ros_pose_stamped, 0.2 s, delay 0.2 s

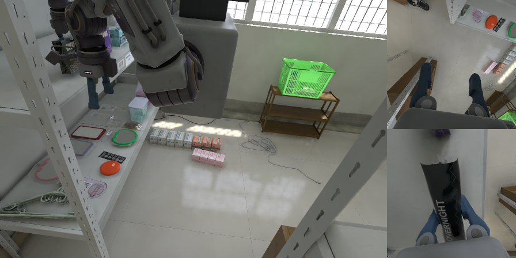R 449 -128 1025, 5 -13 -99, -99 -10 -4, 20. L 234 130 990, 0 0 -100, 0 -100 0, 72. Base. Camera -21 593 1252, 2 -81 -58, -99 -9 8
right_pose: {position: {x: 0.4487, y: -0.1275, z: 1.0254}, orientation: {x: 0.739, y: -0.670, z: 0.062, w: 0.031}}
right_gripper: {position: 0.0199}
left_pose: {position: {x: 0.2338, y: 0.1304, z: 0.9900}, orientation: {x: -1.000, y: 0.000, z: 0.000, w: 0.001}}
left_gripper: {position: 0.0720}
base: {forward: 0.0000, left: 0.0000, turn_left: 0.000}

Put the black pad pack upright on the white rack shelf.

right_pose: {position: {x: 0.4508, y: -0.1280, z: 1.0098}, orientation: {x: 0.738, y: -0.671, z: 0.064, w: 0.030}}
right_gripper: {position: 0.0600}
left_pose: {position: {x: 0.2338, y: 0.1303, z: 0.9900}, orientation: {x: -1.000, y: 0.000, z: 0.000, w: 0.000}}
base: {forward: 0.0000, left: -0.0003, turn_left: 0.000}
